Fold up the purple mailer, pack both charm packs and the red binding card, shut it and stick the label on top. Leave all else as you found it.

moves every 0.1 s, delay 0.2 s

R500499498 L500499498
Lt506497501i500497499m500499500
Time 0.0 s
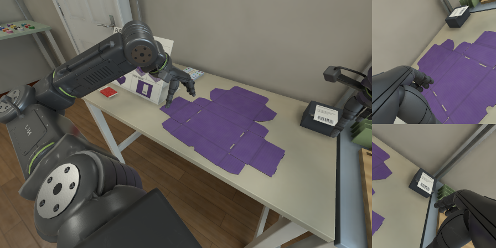C544 R589569321500600500577500564081t513490603i518589604m503590605r489590602l476588586e588516232 L493575356500600500423500436081t513510603i518411604m503410605r489410602l476412586e408561324 E550544

Lt531478501i501492497m500492499r500497499
L500499499t549452489i503479488m500478494r499490496l498496498
Lt544430472i504473481m500472489r497477487l494491493
Lt511424460i504476481m500474486r496474483l492488490
Lt490444468i502486486m500481486r497483488l492489489
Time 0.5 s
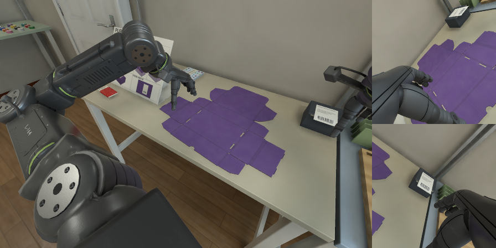C544 R589569321500600500577500564081t513490603i518589604m503590605r489590602l476588586e588516232 L493575356500600500423500436073t552482601i519398598m503396603r489404600l476411585e408561324 E550544

Li501495495r498491493
Lt488488492i500498497m500494494r499495495
Lt493496498i500500499
Rt506503501i500503499m500501500 Lt495497499i500499499l499497497
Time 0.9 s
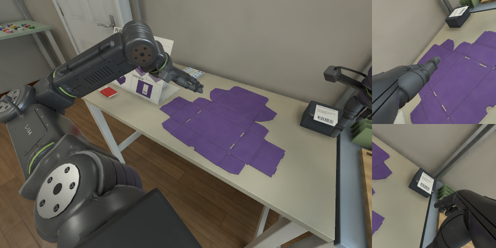C544 R589569321500600500577500564081t513490603i518589604m503590605r489590602l476588586e588516232 L493575356500600500423500436027t552416564i522380583m503372587r485381585l468401576e408561324 E550544

Rt531522501i501508497m500508499r500503499
Rt549548489i503521488m500521494r499511496l498504498 Lt499499500
Rt544570472i504527481m500528489r497524487l495508494 Li500500499l500498498
Rt511576460i504524481m500526486r496526483l492513488 Lt501500500i500501500l500498498
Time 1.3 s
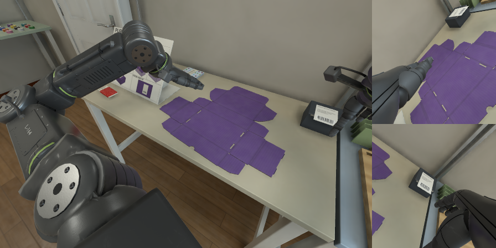C544 R589569321500600500577500564081t530499605i518593603m503594605r489591602l476588586e588516232 L493575356500600500423500436025t547413563i522379581m503371586r485379582l467398574e408561324 E550544

Rt490555468i502514486m500519486r497519486l492512488 Ll500498498
Rt483531481i501505494r498510490l494511489 Li500501500l500498498
Rt488513492m501506495l497505494 Li500501500
Rt493505497i500500499m501503497 Lt499500500i501497497
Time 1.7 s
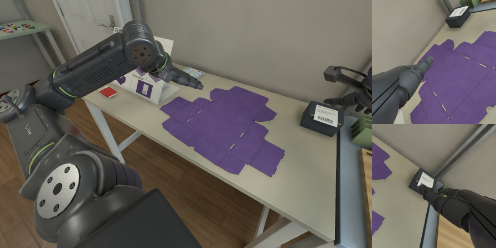C544 R589569321500600500577500564030t556579567i522619583m503625590r486619585l469599577e588516232 L493575356500600500423500436024t548413562i522382584m503371586r485379582l466396571e408561324 E550544

R500497499i500500499r500501499l499502497 L500496498
R500490499l499502497e500492501 L500490498e500491500
R500481499i500501499m500499500l499502497e500482501 L500481498i500500499e500481500
R499472498t498501500i501504495m500499500e500474501 L500472499i500500499e500473500
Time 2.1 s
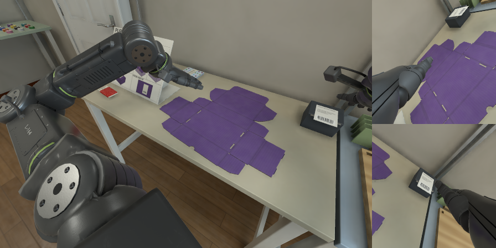C544 R589568321500600500577500564023t548587562i522617586m504627588r485621582l467601574e588515232 L493575356500600500423500436024t547413562i523381583m503371586r485379582l467396571e408561324 E550544

R499468498e499471501 L499467498e501471502
R499467498t500500501m500504495e499472501 L499467498i500501500e502471502
R500469499t501500500e499472501 L500469499i500497496e501472502
R500475499e500474501 L500475499e500473500
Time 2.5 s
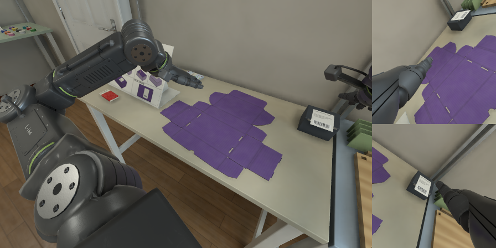C544 R589567321500600500577500564021t546588562i522618584m504624592r485622582l467601574e588514232 L493574356500600500423500436024t547413562i522382585m503371586r485379582l467396571e409560324 E550544

R500483498t501500500e501479502 L500482499e499478498
R500492498m500499500
Ri500502497m500502497 L500497498i500501500
Li500498497
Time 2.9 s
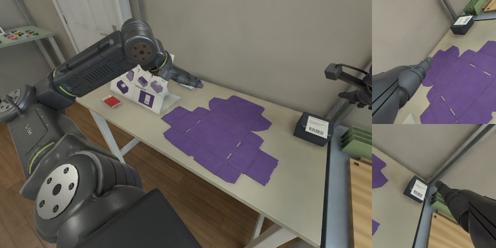C544 R589569321500600500577500564023t548587562i522618584m504626589r485622582l467602574e588516232 L493575356500600499423500436024t547413562i522382584m503371586r485379582l467396571e408561324 E550544

Rt499500500
hold
hold
B501503503
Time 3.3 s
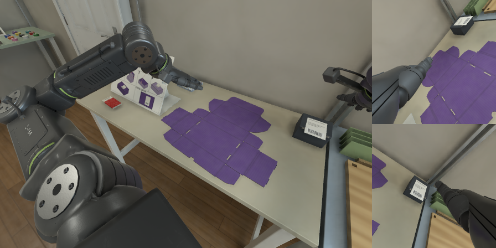C544 R589569321500600500577500564022t547587562i522618584m504626590r485622582l467602574e588516232 L493575356500600499423499436024t547413562i522382585m503371586r485379582l467396571e408562324 E550544

B502511512
B504523525
B505536538
Rm500503496 B506546548
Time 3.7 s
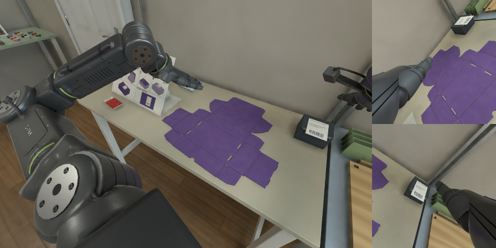C543 R589569322500600500577500564022t546587562i522618584m504626590r485622582l467602573e586516236 L492575356499600500423500436024t547413562i522382585m503371586r485379582l467396571e405562326 E550544

Rl500502498 Li500501500 B507553555
Li500498497 B507556559
B507556560
Rl500501498 B506553557
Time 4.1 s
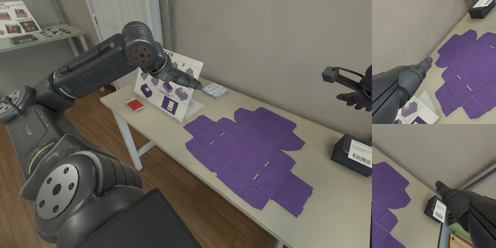C544 R589569322500600500576500564022t547587562i522618584m504626589r485622582l466603572e586516236 L493576356500600499424499436023t547413562i522383586m503371586r485379582l467396571e404562324 E550544

Rm500499500 B506546550
Rm500503496 B505537540
Rl500501499 B504526528
B502514514
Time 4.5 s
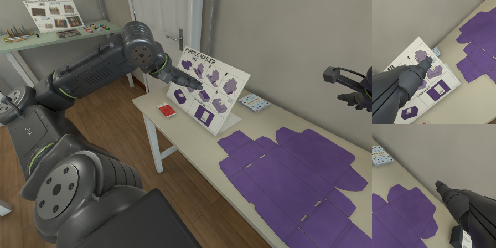C544 R589569321500600499577500564022t547587562i522618584m504625591r485622582l467603572e588516233 L493576355500600499423500436024t547413562i522382585m503371586r485379582l467396571e407562323 E550544

hold
Rl499501498
Rm500499500
hold
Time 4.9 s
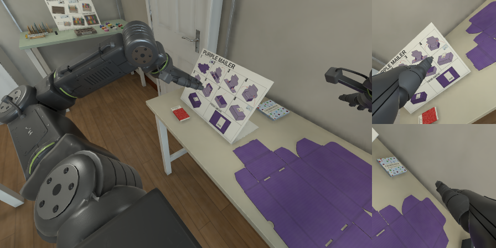C544 R590569321500600500577500564023t547587562i522618584m504626589r485622582l467604571e589516230 L493575355500600500423500436024t547413562i522382585m503371586r485379582l467396571e409562324 E550544

Rl500501499
Rm500505494l500501499
hold
Rl500501498
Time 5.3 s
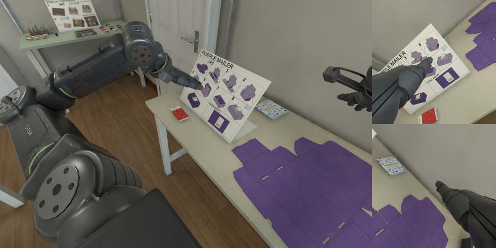C544 R589569322500600500577500564021t547587562i522619584m504623592r485622582l466603572e588516232 L493576356500600499423500436024t547413562i522382585m503371586r485379582l467396571e408562324 E550544

Li500501500
Ri500500499 Li501498497
Rm500499500l500501499
Rm500502497l500501499
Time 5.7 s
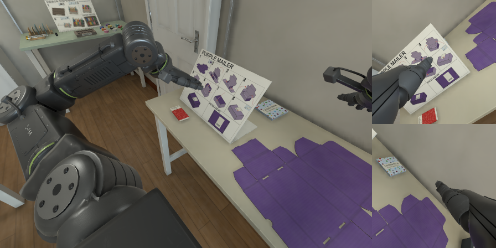C544 R589569321500600500577500564023t547587562i522618584m504626589r485622582l467603572e588516232 L493575356500600500423500436023t547413562i522383586m503371586r485379582l467396571e408562324 E550544

Ri500500499 Li500497496 E496501
Ri500504496l500501498 E478505
E447513
E412521
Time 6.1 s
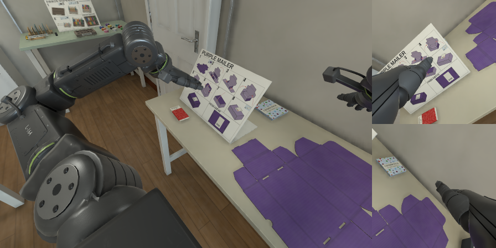C544 R588569322500600500576500565021t547587562i522616587m504625590r485622582l467604571e588516232 L492575356500600499424500435024t547413562i522382585m503371586r485379582l467396571e408562323 E549544

Rl500501499 E383528
Ri500500499 E367531
E368531
Rl499501498 E385527
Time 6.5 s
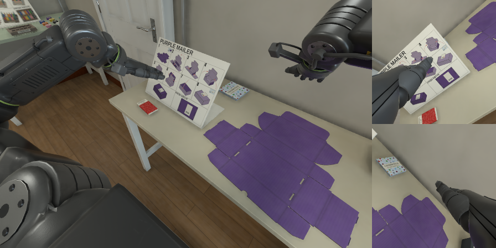C549 R543567353500600500542500591023t547587562i522620583m504626590r485622582l467604572e579514271 L441574344500600499458500409024t547413562i522382585m503371586r485379582l467396571e378560279 E525550

Ri500500499 E417520
Ri500500499
Ri501503496l500501499
Rl500501499
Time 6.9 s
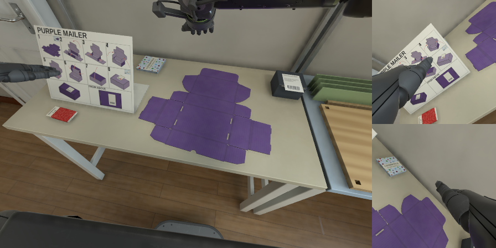C555 R493566362500600500505500600022t547587562i522617586m504626589r485622582l466603572e558513301 L403572315500600500495500400024t547413562i522382585m503371586r485379582l467396571e369558232 E503555

Rm500503496
Ri500503496l500501498 Li500501500
Li500498497
Rm500499500
Rm500503496l500501499
Rl500501499 L501500499
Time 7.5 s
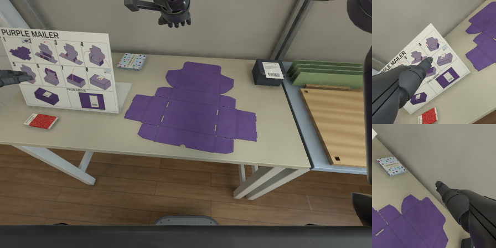C555 R488565362500600500500500600022t547587562i522618585m504625591r485622582l467603572e555513303 L399572311500600500500500400024t547413562i522382585m503371586r485379582l467396571e369558226 E500555

L500502500500499499500
Rl500501498 L498505501500499497500e501505501
L496507502499498496500e500510500
Rm500499500 L496510504499498494500e501513503
Rl499501499 L496514505499498493500e502516504
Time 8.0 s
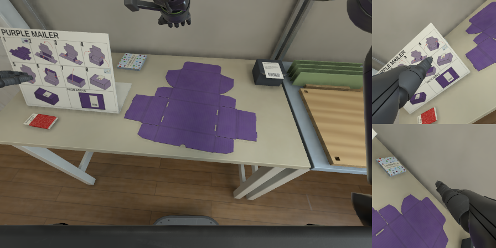C555 R488565362500600500500500600022t547587562i522618585m504627589r485622582l467604571e555513303 L399573312502600499500499400024t547413562i522382585m503371586r485379582l467396571e369560226 E500555

Rm500503496 L497517507499498492500e502518504
L498521509499499491500e503522506
Rl500501499 L501524511499499490500e503522507
L505526514499500489500e505526513
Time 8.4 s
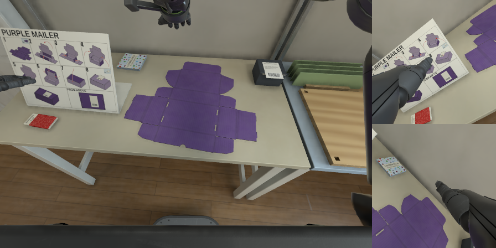C555 R488565362500600500500500600022t547587562i522618585m504625590r485622582l466604571e555513303 L397579314512599498503497400024t547413562i522382585m503371585r485379582l467396571e370566227 E500555

Rm500499500 L510528517498501489500i500501500e505527516
Rm500502497 L515530520498502488500i501498497e506527520
Rm500503496 L521531523498504489500e507527525
L528531525498506489500e508526528
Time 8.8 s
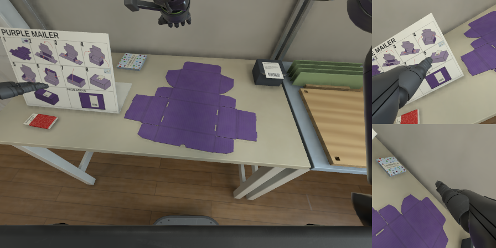C555 R488565362500600500500500600022t547587562i522618584m504624591r485622582l466604570e556513303 L400589320525597495501494400023t547413562i522383586m503371585r485379582l467396571e371575232 E500555

L534529528498508490500e510525535
L540528529498509492500e511522539
L545525530498510494500e512518542
Rm500499500 L548522529498512497500e513513544
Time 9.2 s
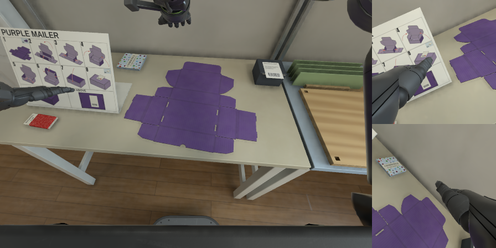C555 R488565362500600500500500600023t547587562i522618584m504626589r485622582l466604570e556512303 L409598328535593489493491401024t547413562i522382585m503371585r485379582l467396571e374583243 E500555

Rm500503497 L549519528499513499500e513507545
L549516526499513501500e513501545
L546514524500513503500e512495544
Rm500500499 L542511521500512505500e512490542
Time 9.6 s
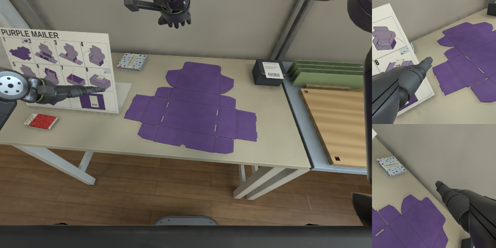C555 R488565362500600500500500600022t547587562i522618584m504626590r485622582l466604570e555512303 L425606338536591481479488403024t547413562i522382585m503371585r485379582l467396571e378586259 E500555

Rm500500499 L537510519501512508500e512487539
L531508517501511509500e511483536
Rm500499500 L525506515502510510500i500501500e510481532
Ri500500499m500503496 L519505513502508510500i500498497e509480528
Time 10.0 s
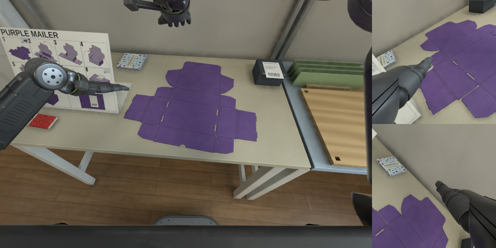C555 R488565362500600500500500600022t547587562i522619584m504626590r485622582l466604570e555512303 L439611346527593475465485408024t547413562i523382585m503371585r485379582l467396571e383582273 E500555

L513503511502507510500e508480524
L509502510502505509500i500496495e507482520
Ri501503496 L505501508502504508500e506485516
L503501506501503507500e505488512
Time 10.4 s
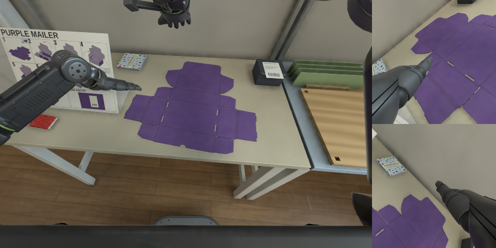C555 R488565362500600500500500600022t547587562i522617586m504626590r485622582l466604570e555512303 L444613350513596474458482411024t547413562i522383585m503371585r485379582l467396571e385575281 E500555

L502500504501502505500e504491509
Ri500503496 L501499502501501503500e503494506
hold
Li500501500
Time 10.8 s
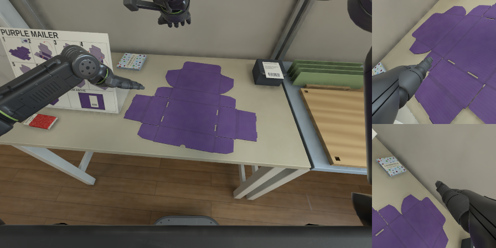C555 R488565362500600500500500600022t547587562i523618585m504626589r485622582l466604570e555512303 L445614353504597475456479413024t547413562i522382585m503371585r485379582l467396571e386571284 E500555

Li500498497
Rm500499500
Rm500503496
hold
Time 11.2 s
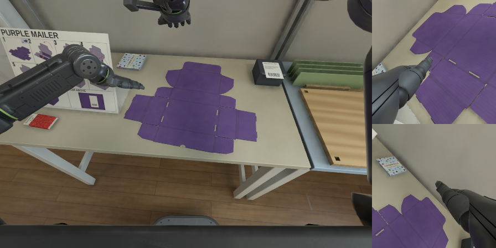C555 R488565362500600500500500600022t547587562i522618584m504626590r485622582l466604570e555512303 L445614353504597476456480412024t547413562i522382585m503371585r485379582l467396571e386571285 E500555

hold
L502499498
hold
Rm500499500
Rm500502497
Rm500499500
Rm500504495
hold
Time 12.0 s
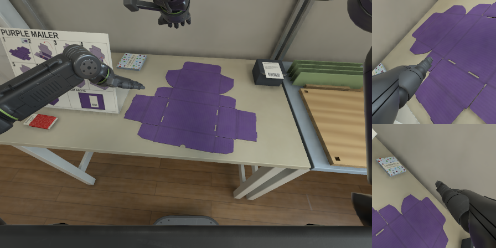C555 R488565362500600500500500600021t547587562i522618584m504624591r485622582l466604570e555512303 L445614353504597476456480412024t547413562i522382585m503371585r485379582l467396571e386571284 E500555

L502503505500500501500
L504509515
L507519527
L509530536i500501500
L509534534500501501500i501498497
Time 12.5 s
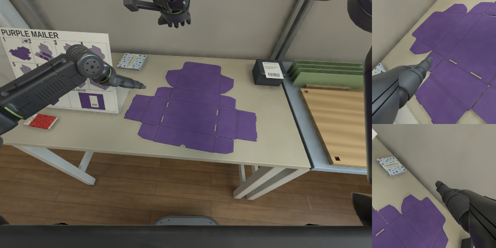C555 R488565362500600500500500600023t547587562i522619584m504626589r485622582l466604570e555512303 L446617358503597475456479413024t547413562i522382584m503371585r485379582l467396571e390572288 E500555

Ri500500499 L507533525
L504524513
Li500497496
Ri500503496 L500504500
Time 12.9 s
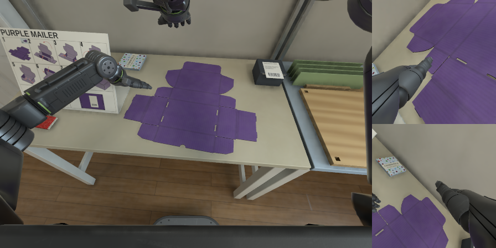C555 R488565362500600500500500600022t547587562i522617585m504626589r485622582l466604570e555512303 L448628367502597474455478413024t547413562i522382585m503371585r485378582l467396571e398577294 E500555

hold
hold
hold
R500500498499500501500
R496504494497501505500
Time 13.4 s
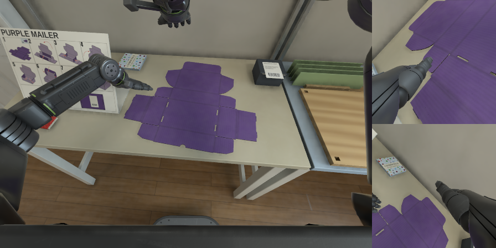C555 R488565362500600500500500600022t547587562i522618585m504626589r485622582l466604570e555512303 L448629368502597475456478413024t547413562i522382585m503371585r485378582l467396571e398578294 E500555

R490509488491502512500m500499500
R481515480484505522500m500503496e509514507
R473517472476508532500e513520509
R465514464469513541500e518526511
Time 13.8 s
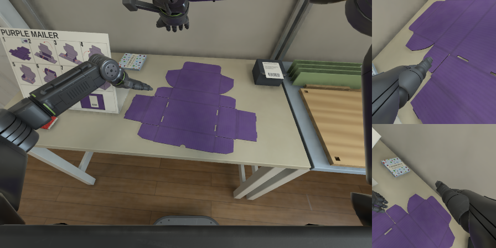C555 R484568358488599491502509600021t547587562i522618585m504624591r485622582l466604570e557515304 L448629368502597475456479413024t547413562i522382585m503371585r485378582l467396571e398578294 E500555

R459505459460518548500e523534512
R458491459451524554500e527540512 Li500501500
R463474465441530559500m500499500e530546510 Li500498497
R474458479431535561500e534552507
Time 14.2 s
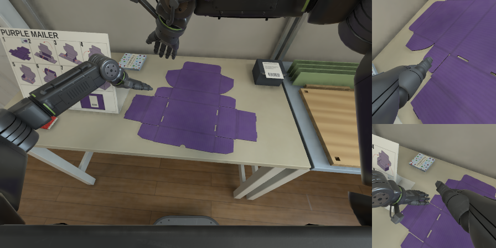C555 R468570344438568461504552585023t547587562i522618584m504627589r485621582l466605570e564524308 L448629367502597475456479413024t547413562i522382585m503371585r485378582l467396571e398578294 E500555

R491447498422540561500m500503496e537557503
R512444521413542560500e539561498
R535453543405543558500e540562492
R558473561400542557500e539562486
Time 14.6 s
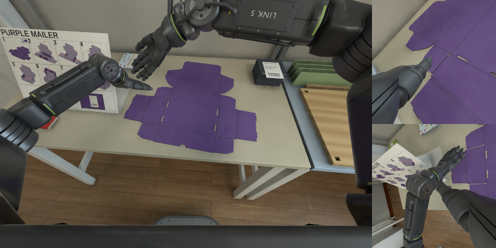C555 R461551342405476482472594519022t547587562i522618584m504625590r485621582l466605570e576541309 L448629367502597475456479413024t547413562i522382585m503371585r485378582l467396571e398578294 E500555

R577500570396540555500m500499500
R589530567395538553500m500502497
R594557555395535551500
R592578535398533548500e535546464
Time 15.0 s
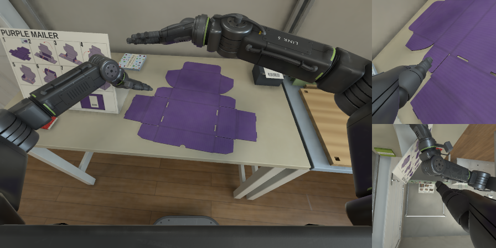C555 R484546367447460575415533458022t547587562i522618584m504624591r485621582l466605570e589560303 L448629367502597475456479413024t547413562i522382585m503371585r485378582l467396571e398578294 E500555

R587593513402532545500e533538462
R586607494405536540500
R590616479409542531500
R593614466416546521500e529505464
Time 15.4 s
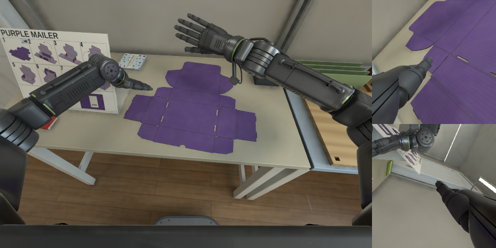C555 R516579376482550585412454508022t547587562i522619584m504626589r485621582l466605570e601574290 L448629367502597475456479413024t547413562i522382585m503371585r485378582l467396571e398578294 E500555

R589600455426546512500e526496469
R579580448437543507500i500500499e522493473
R565559447449538504500e517494477 Li500501500
R550542452459531502500e512495483 Li501498497
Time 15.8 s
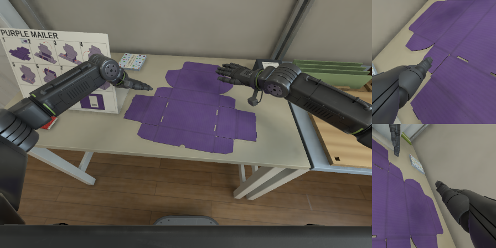C555 R547616361494598518446482583022t547587562i522618584m504626589r485621582l466605570e611574278 L448629368502597475456479413024t547413562i522382584m503371585r485378582l467396571e398578294 E500555

R536528462470524500500i501503496
R522517475481515500500
R512508486490508499500 Li500497496
R504502494
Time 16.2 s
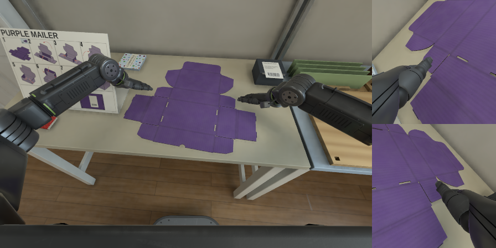C555 R561629346491597479476519595022t547587562i522618585m504626589r485621582l466605570e615573272 L448629368502597475456478413024t547413562i523382585m503371585r485378582l467396571e398578294 E500555

hold
hold
hold
hold
hold
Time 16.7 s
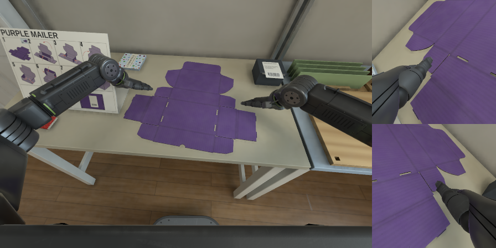C555 R562629345491597477478521595022t547587562i522618585m504626589r485621582l466605570e615573272 L448629368502597475456478413024t547413562i522382585m503371585r485378582l467396571e398578294 E500555

R500499498
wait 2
R499499499m500499500
Rm500503496
Li500501500
R500500499 L500500499i500498497
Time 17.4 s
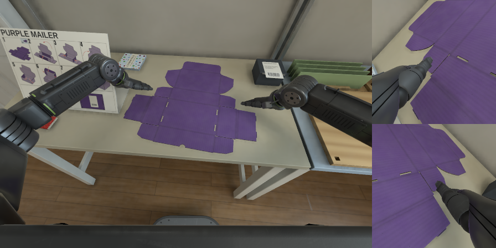C555 R562629345491597477478521595022t547587562i522618584m504624591r485621582l466605570e615573272 L448629368502597475456478413024t547413562i522382584m503371585r485378582l467396571e398578294 E500555

R500504499 L500505499
R501510499 L500510499
R500515499m500499500 L500515499
R500517499 L500516499
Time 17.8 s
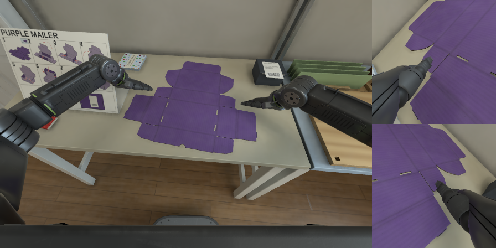C555 R562630345491597477478521595023t547587562i522618584m504627589r485621582l466605570e615573272 L448630368502597475456478413024t547413562i522382585m503371585r485378582l467396571e398578294 E500555

R500516499m500503496 L500517499
R500516499 L500516498
R500513499 L500514499
R500511499 L500511499
